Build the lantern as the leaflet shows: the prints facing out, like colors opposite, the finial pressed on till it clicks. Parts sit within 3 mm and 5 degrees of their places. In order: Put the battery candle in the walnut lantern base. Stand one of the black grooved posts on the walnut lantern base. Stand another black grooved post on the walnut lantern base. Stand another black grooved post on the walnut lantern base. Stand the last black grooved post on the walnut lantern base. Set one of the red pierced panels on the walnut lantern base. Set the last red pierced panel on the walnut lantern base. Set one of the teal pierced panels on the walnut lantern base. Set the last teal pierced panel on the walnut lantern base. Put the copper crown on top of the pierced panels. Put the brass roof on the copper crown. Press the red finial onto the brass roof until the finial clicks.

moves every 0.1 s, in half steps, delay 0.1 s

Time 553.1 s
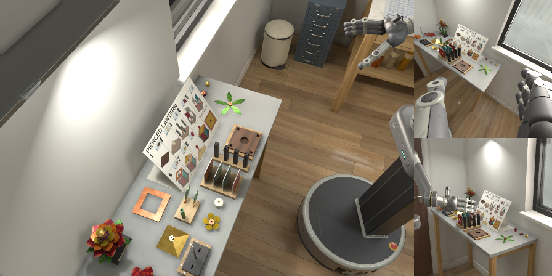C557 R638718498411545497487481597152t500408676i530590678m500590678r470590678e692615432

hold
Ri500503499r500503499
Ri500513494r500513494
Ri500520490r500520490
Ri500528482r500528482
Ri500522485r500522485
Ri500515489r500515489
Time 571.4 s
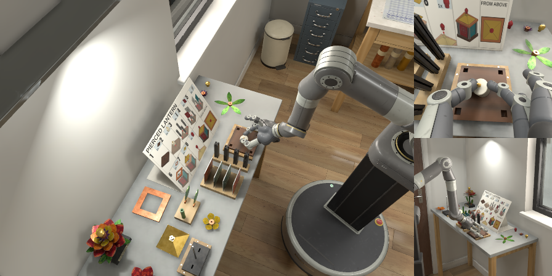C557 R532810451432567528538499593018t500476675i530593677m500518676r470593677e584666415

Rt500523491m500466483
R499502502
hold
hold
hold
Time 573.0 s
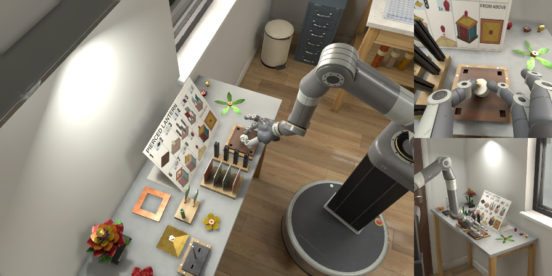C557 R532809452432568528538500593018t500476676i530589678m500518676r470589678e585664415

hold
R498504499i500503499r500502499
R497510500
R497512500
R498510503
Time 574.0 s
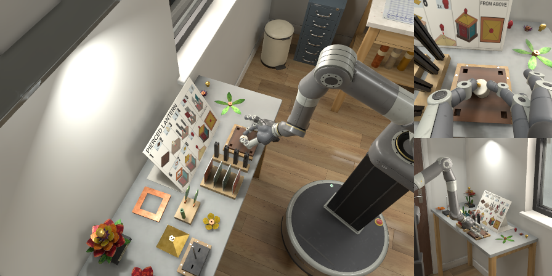C557 R532810452432568528538500593018t500476675i530594676m500517676r470594676e585666416

hold
hold
hold
R499498502t500527488m500463480
R499494502t500530486m500459477
R499490502t500528487m500462479
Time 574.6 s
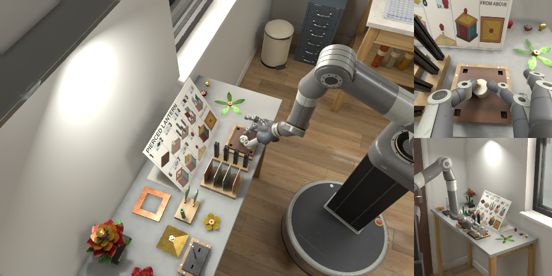C557 R532810452432568528538500593017t500477675i530594676m500518676r470594677e585666416

R499488502t500528487m500461478
Rt500529486m500458476
Rt500522490m500472484
hold
Rt500496504i500530480m500508507r500530480
Rt500496504m500507506
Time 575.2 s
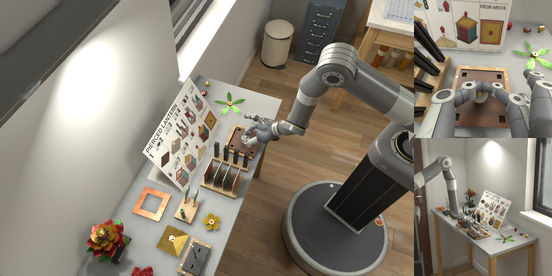C557 R532808452432568528538500593000t500488672i530594676m500504672r470594677e585664416

Rt500498503m500505505
Rt500501501m500500502
Rt500496501i500502499m500506501r500503498
R500494500t500486500i500501500m500514500
R501484498t500474500i500501500m500523500
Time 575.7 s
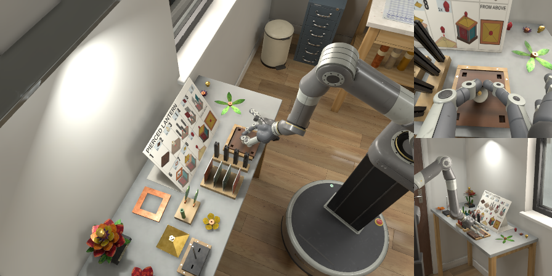C557 R532808452432568528538500593001t500486675i530624657m500510678r470624657e585664416

R506484495t500476500m500521500
R515490489t500486500
R516496487t500495500
R514500488
R509500491t500501500
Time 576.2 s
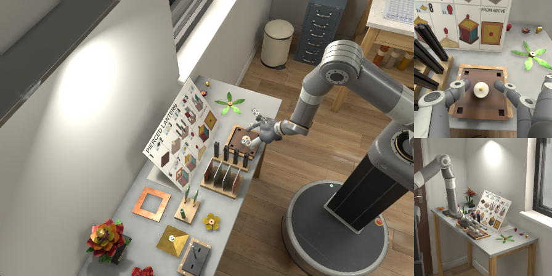C557 R534805450432568528538500593049t500462676i530625657m500534678r470624657e587661415

hold
hold
hold
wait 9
R500502500504502498500
R498508499507504497500
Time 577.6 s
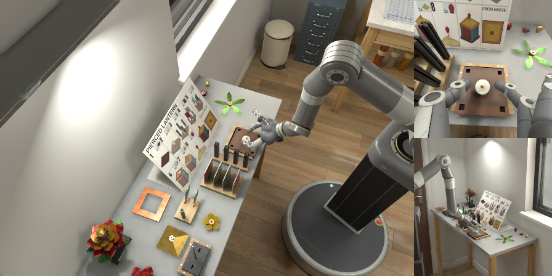C557 R535806449432568528538500593050t500462676i530625657m500535678r470624657e587661414

R498516496510504497500
R497522498511504495500
R498522499
R498518499503502500500
hold
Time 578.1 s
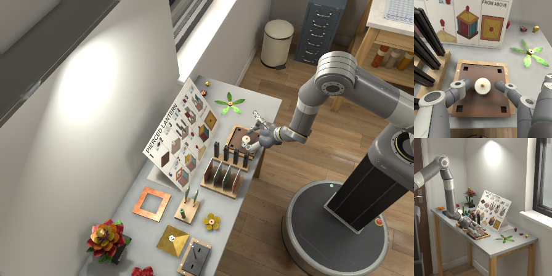C557 R535810449435568535540492591050t500462676i530625657m500535678r470624657e583665408

R501502498
hold
hold
hold
Rt500505500m500495500
hold
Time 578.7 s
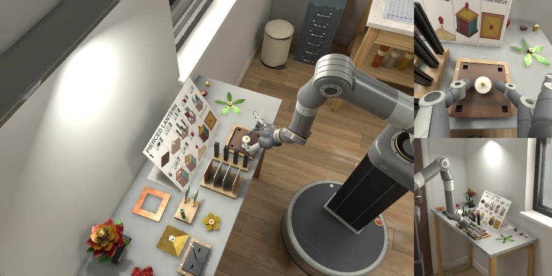C557 R535811449435568535541491591050t500462676i530625657m500535678r470624657e582667408

Rt500505500m500495500
Rt500505500m500495500
Rt500505500m500495500
Rt500505500m500495500
Rt500505500m500500501
